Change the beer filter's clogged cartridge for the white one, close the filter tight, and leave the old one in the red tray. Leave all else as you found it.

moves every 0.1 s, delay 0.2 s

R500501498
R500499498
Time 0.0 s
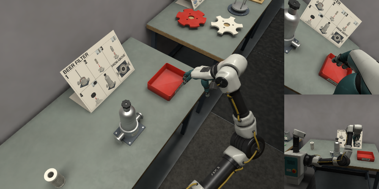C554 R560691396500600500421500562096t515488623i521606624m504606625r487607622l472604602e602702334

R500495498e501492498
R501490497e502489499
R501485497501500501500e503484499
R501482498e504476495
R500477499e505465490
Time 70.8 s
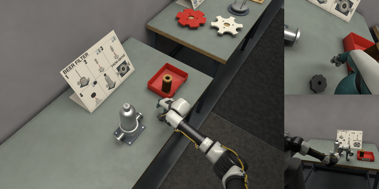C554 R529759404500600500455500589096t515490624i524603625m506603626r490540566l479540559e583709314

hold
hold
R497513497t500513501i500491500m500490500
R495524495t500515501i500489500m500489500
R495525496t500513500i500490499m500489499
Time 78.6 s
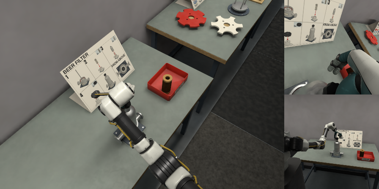C554 R477706391500600499497501600060t515503624i523579625m507580625r490542558l479541553e521696309

R513500518501492500500t495513500r500500502l500500502
R520500509501492500500t493508499r500500502l501499504
R523501499501492500500t492503499r500500502l501499503
R519502487501492500500t492497500r500500502l501499503
R511503478500492500500t494493500r500500502
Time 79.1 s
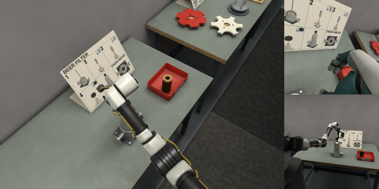C554 R480705401500600500484500599042t518523624i523580625m507580625r490541563l479540558e523690314

R500503474500491500500t497490501l500500501
R490502475500491500500t501489501
R481501482500492500500t505490501
R475501489500493500500t509493501
R474501500500493501500t513499501
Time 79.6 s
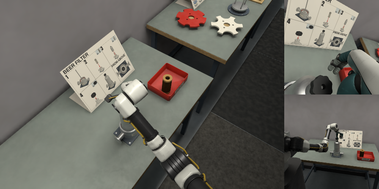C554 R483706391500600500469500595051t504514623i523580625m507580625r490541566l479539560e531700313

R476500510500492501500t513506501
R485500519500493500500t509512501
R496500522500493500500t503513500
R508500519501493501500t499512500
R517500513501492501500t495509500
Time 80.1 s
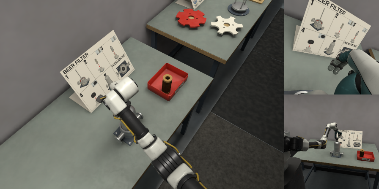C554 R472706394501600500456501590057t522507624i523580625m507580625r490541566l479539560e524694312

R522501504500492500500t493504500
R524503494500492500500t491497500
R519504483501492500500t488490501
R510504474500491500500t491482502
R497503471500491500500t496480501
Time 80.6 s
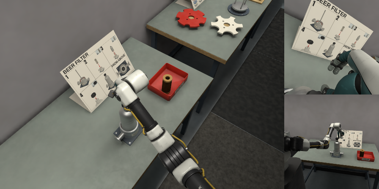C554 R480705398500600500445500584034t518531622i523580625m507580625r490541566l479539560e530692317

R486502474500492500500t502484501
R477501483500492500500t507490500
R474500493500492500500t509497501
R476501504500493500500t510505501
R481501514500493501500t506510500
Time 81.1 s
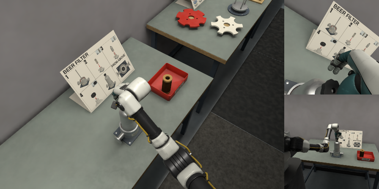C554 R476706387500600500433500574063t509501624i523580625m507580625r490541566l479539560e534700315

R491500519500493501500t502513500
R501500520501493500500t496513500
R513500517501492500500t493510500
R521501510501492500500t491505500
R526502500501492500500t489499500
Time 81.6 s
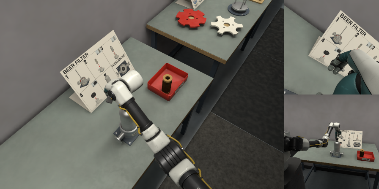C554 R469706394500600500424500565049t524515624i523580625m507580625r490541566l479539560e526689316

R524504488500492500500t489491501
R517504478500491500500t494484502
R505502472500491501500t500483502
R493501473500492501500t505487501
R483501478499493500500t508493500
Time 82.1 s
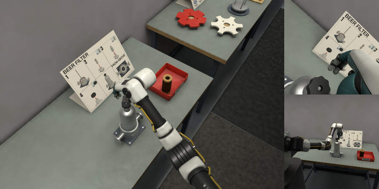C554 R480706392500600501415500553047t506517624i523580625m507580625r490541566l479539560e536693319

R476501487499492500500t510499500
R474500497500492500500t510506501
R477500508500492501500t505510500
R484500516500493501500t500513500
R496500519501493500500t495513500
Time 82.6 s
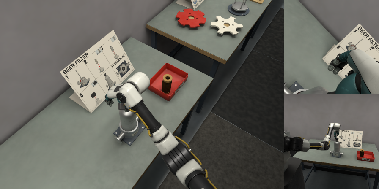C554 R470707385500600500409500541063t520502624i523580625m507580625r490541566l479539560e533695317

R508501519501492500500t493509500
R518502513501492500500t491504500
R525503505500492500500t489498500
R526503494500492500500t491491501
R523503484500492501500t496484502
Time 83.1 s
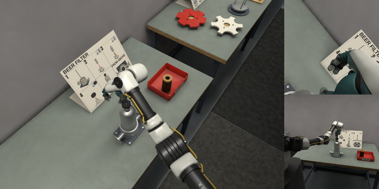C554 R470706393500600500404500529038t518527623i523580625m507580625r490541566l479539560e527681320

R513502475500492501500t502484501
R503501472500491500500t507488501
R504500476500487500500t510494501
R509498486500484500500t510500501
R511496500499482500500t506503500
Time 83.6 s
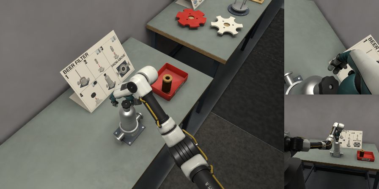C554 R478707385500600501401500513058t508507624i523580625m507580625r490541566l479539560e538691321

R508494509499483500500t501505500
R503495507500489500500t499505500
R500498501500496500500
R500500498
hold
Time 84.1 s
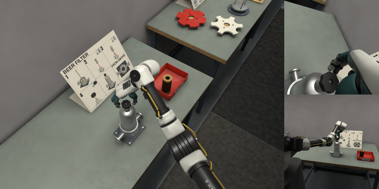C554 R481705386500600500401500487053t515512624i523580625m507580625r490541566l479539560e536682323

Rt500505500i500495500m500495500
hold
Ri500495500m500495500
Rt500504500i500495500m500495500
Rt500504500i500495500m500495500
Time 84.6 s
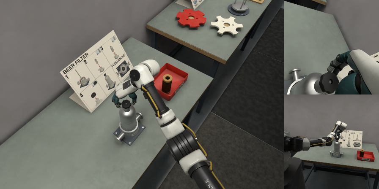C554 R481705386500600500401500487043t515517624i523576625m507576625r490541566l479539560e536682323

Rt500504500i500495500m500495500
Rt500508499m500496499
Rt502526493i499488497m499488495r500500498l500500498
Rt504541485i498480494m499481492r500500497l501500497
Rt505545482i498478493m499479491
R501499498500502500500t505545481i497476492m499477491r500500497l501501497
R500499498501514500500r500500497
